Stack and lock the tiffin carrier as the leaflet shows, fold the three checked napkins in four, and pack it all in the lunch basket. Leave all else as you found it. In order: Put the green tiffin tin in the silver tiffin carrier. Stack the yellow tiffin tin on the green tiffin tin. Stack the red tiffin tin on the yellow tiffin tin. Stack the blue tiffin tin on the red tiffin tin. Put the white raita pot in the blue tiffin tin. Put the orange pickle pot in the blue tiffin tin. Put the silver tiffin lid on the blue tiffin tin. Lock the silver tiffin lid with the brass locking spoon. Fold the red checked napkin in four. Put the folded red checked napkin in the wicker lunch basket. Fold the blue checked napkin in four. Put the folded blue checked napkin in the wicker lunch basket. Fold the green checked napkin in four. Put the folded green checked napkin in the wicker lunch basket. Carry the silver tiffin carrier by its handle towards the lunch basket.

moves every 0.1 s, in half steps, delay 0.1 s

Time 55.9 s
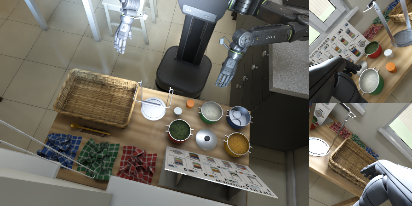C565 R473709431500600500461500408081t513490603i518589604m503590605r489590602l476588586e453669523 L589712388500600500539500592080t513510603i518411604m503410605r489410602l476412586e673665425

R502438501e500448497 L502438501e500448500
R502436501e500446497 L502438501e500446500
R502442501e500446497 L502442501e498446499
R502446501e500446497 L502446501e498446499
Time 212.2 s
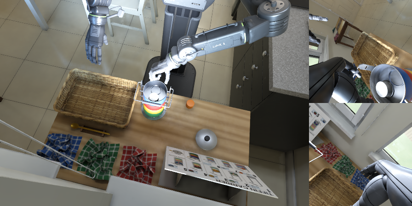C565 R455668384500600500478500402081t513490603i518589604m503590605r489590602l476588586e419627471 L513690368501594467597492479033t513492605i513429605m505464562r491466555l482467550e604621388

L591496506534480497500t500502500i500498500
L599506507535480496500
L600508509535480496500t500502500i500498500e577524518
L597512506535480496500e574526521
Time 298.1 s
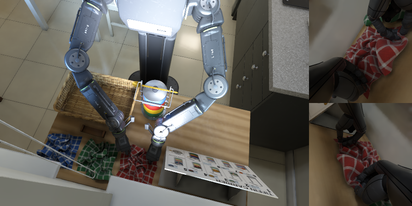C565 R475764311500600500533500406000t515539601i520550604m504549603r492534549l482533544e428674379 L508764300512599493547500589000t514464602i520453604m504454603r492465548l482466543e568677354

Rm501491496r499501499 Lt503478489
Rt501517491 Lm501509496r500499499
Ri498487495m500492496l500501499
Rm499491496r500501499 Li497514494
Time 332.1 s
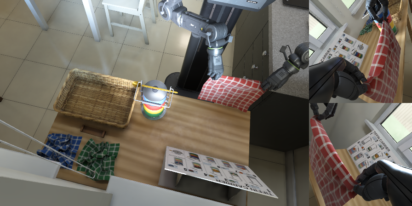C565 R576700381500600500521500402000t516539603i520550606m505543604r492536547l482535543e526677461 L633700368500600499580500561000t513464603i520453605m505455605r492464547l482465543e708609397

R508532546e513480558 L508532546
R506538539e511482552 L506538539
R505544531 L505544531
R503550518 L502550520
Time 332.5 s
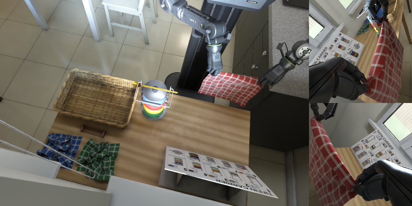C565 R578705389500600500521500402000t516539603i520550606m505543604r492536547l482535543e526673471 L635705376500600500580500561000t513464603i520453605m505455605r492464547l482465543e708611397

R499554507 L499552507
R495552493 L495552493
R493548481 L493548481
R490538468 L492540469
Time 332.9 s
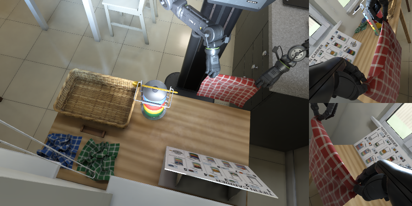C565 R578715391500600500521500402000t516539603i520550606m505543604r492536547l482535543e526673473 L635715378500600500580500561000t513464603i520453605m505455605r492464547l482465543e705616392

R490532460 L490532460
R488526456e487516453 L489526454
R486524454e486514449 L486524452
R486522452e487512450 L486522452
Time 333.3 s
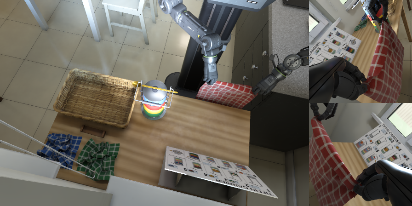C565 R576722384500600500521500402000t516539603i520550606m505543604r492536547l482535543e524676465 L633722371500600500580500560000t513464603i520453605m505455605r492464547l482465543e701622385

R486522452e495512454 L486520452
R486520452 L489518451
R486518452 L487518450
R487516450e491508448 L487516450
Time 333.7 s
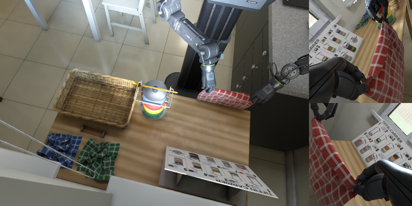C565 R574725376500600500521500402000t516539603i520550606m505543604r492536547l482535543e523677459 L632725363500600500580500560000t513464603i520453605m505455605r492464547l482465543e698624382

R486516449e479506441 L486516452
R486516449e479504441 L486514449
R484516450e490502447 L486514449
R484516450e497502453 L487514450
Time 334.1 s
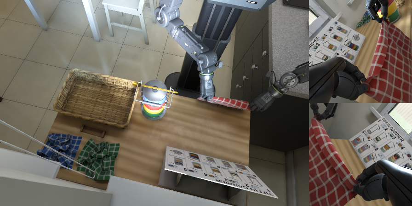C565 R573728367500600500521500402000t516539603i520550606m505543604r492536547l482535543e521678449 L630728354500600500580500560000t513464603i520453605m505455605r492464547l482465543e694627377

R486514452e502500454 L487514450
R487514450e502500454 L487514450
R487514450 L486514452
R488514458 L488512458
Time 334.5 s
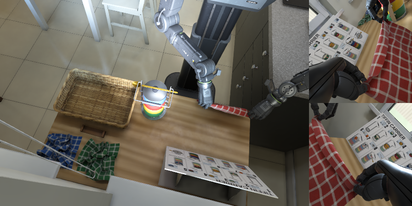C565 R570731357500600500521500402000t516539603i520550606m505543604r492536547l482535543e521678441 L627731344500600500580500560000t513464603i520453605m505455605r492464547l482465543e690628372

R490510468 L492508467
R494504482 L494504482
hold
hold
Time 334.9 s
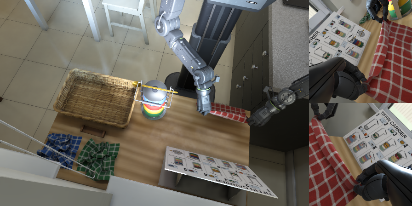C565 R569733351500600500522500402000t516539603i520550606m505543604r492536547l482535543e522678435 L626733338500600500580500561000t513464603i520453605m505455605r492464547l482465543e686630369

hold
L499500502
hold
hold
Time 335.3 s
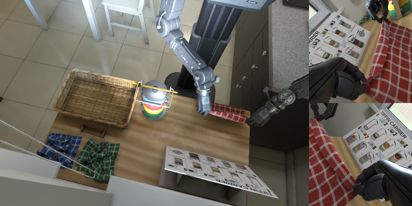C565 R569733351500600500521500402000t516539603i520550606m505543604r492536547l482535543e522678435 L626733338500600500580500561000t513464603i520453605m505455605r492464547l482465543e686630369

hold
hold
hold
hold
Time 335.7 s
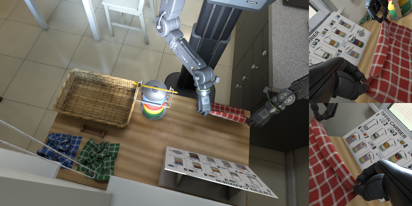C565 R569733351500600500521500402000t516539603i520550606m505543604r492536547l482535543e522678435 L626734338500600500580500561000t513464603i520453605m505455605r492464547l482465543e686630369

hold
hold
hold
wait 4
R495500493 L497498495
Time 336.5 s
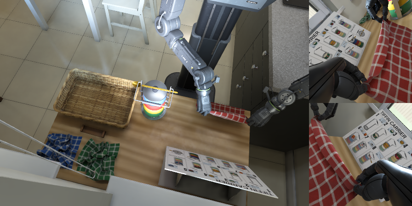C565 R569733351500600500521500402000t516539603i520550606m505543604r492536547l482535543e522678435 L626734338500600500580500561000t513464603i520453605m505455605r492464547l482465543e686630369

R494502485 L494500485
R492504472 L492502472
R488506464 L491504464
R486506457 L491506458
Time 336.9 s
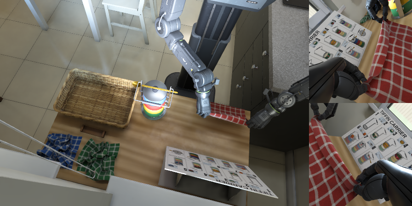C565 R568734346500600500521500402000t516539603i520550606m505543604r492536547l482535543e522678431 L625734333500600500580500560000t513464603i520453605m505455605r492464547l482465543e683631367

R486506457 L491506455
R488504456 L489504454
R486504457 L489504454
R486506457 L489506457
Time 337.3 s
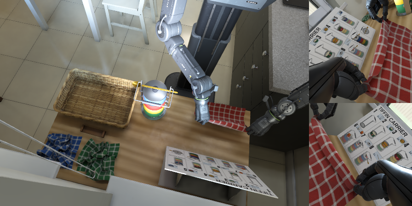C565 R566735339500600500521500402000t516539603i520550606m505543604r492536547l482535543e523677426 L624735326500600500580500560000t513464603i520453605m505455605r492464547l482465543e680632364

R488510458499502502500 L488510458
R488514461 L491512461
R490516465 L490516465
R490516468 L492518469
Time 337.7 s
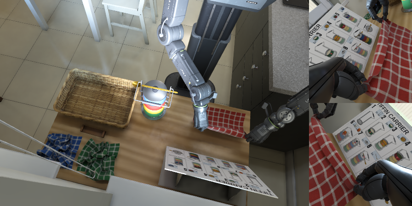C565 R564737331500600500521500402000t516539603i520550606m505543604r492536547l482535543e524675419 L622737318500600500580500560000t513464603i520453605m505455605r492464547l482465543e675633361

R492520469 L492520469
R490520471 L492520469
R490520471 L492520472
R491518477 L494518476
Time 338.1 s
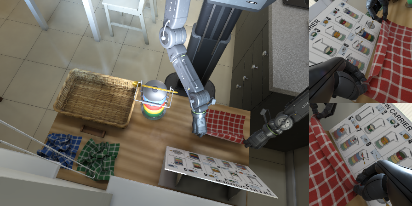C565 R563741326500600500521500402000t516539603i520550606m505543604r492536547l482535543e526673413 L621741313500600500580500560000t513464603i520453605m505455605r492464547l482465543e669638360

R493512484 L493512484
R496506492 L496508492
hold
hold
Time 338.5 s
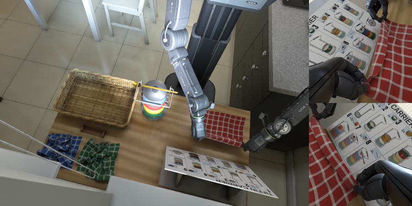C565 R562744322500600500521500402000t516539603i520550606m505543604r492536547l482535543e528672409 L620744310500600500580500560000t513464603i520453605m505455605r492464547l482465543e665641360

R497500503
hold
hold
R501500508500504500500 L501498508
R503502515500508500500 L503500515
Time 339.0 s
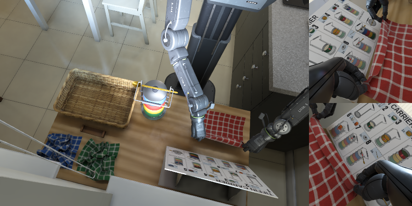C565 R562744322499600500520500402000t516540603i520550606m505543604r492536547l482535543e528672409 L620744310500600500580500561000t513464603i520453605m505455605r492464547l482465543e665641360

R504504527500514500500 L505502525
R506504534500518500500 L507504535
R507506538501520498500 L508506541
R509506539500520500500 L509506542
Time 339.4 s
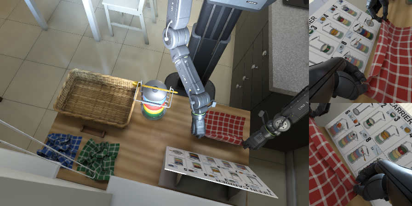C565 R563745327500600500511500401000t516539603i520550606m505543604r492536547l482535543e531674415 L621745315500600500580500561000t513464603i520453605m505455605r492464547l482465543e668641362

R509508542500514500500 L508506541499500502500
R508508543 L508506543
R508508543 L509506545
R509508545 L509508545
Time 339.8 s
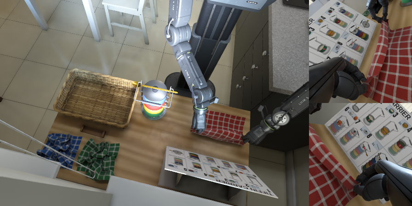C565 R565746334500600500504500400000t516539603i520550606m505543604r492536547l482535543e532676420 L623746321500600499580501561000t513464603i520453605m505455605r492464547l482465543e672642365

R509508545e494508532 L509508545
R509508545 L511508543
R509508542504500498500 L509508542506500500500
R508510541508500496500 L509510542510500498500
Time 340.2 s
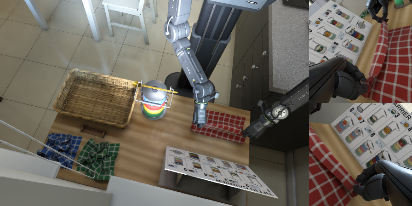C565 R567748341500600500504500400000t516539603i520550606m505543604r492536547l482535543e532678426 L624748328500600499580501561000t513464603i520453605m505455605r492464547l482465543e676644370

R507510538514500496500 L507510538515500497500
R507512535517500496500 L506510536518500494500
R507512535519500496500 L507512535521500494500
R507512535519500496500 L507510535521500494500
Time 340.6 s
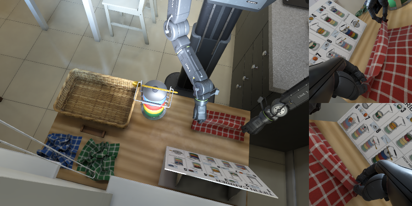C565 R568750347502600508504508400000t516539603i520550606m505543604r492536547l482535543e532678429 L626750335502600508579494560000t513464603i520453605m505455605r492464547l482465543e677643369

R507510535522500495500 L509510536519500496500
R508510533521500494500 L508510533519500496500
R507508529517500496500 L508508528517500496500
R505506522513500498500 L505506522514500496500
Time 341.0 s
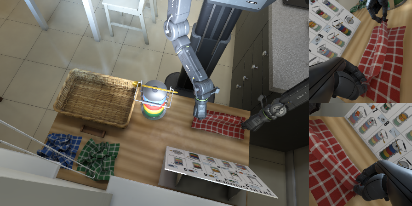C565 R570752353505598521505520402000t516540602i520550606m505543604r492536547l482535543e532678429 L628752341504598520579485559000t513464603i520453605m505455605r492464547l482465543e674640365

R501504514508500499500 L501504514
hold
hold
R500498503501500498500
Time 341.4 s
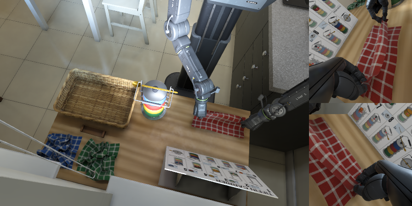C565 R570753356505597525505525403000t516540602i520550606m505543604r492536547l482535543e532678429 L628753343505597525579481559000t513464603i520453605m505454605r492464547l482465543e672639363

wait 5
L497498503
hold
hold
hold
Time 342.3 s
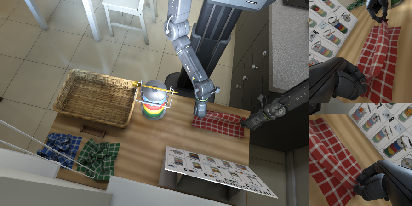C565 R571752356506596526505525403000t516540602i520550606m505543604r492536547l482535543e532678429 L628753343505597525579481558000t513464603i520453605m505454605r492464547l482465543e672639363

R497494497496500502500 L497494497497500500500
R495488490490502502500 L496486492493500502500
R491478482483506504500 L494478482486500504500
R491470477479508506500 L492470475481500504500
R490466471476508506500 L491466474476500506500
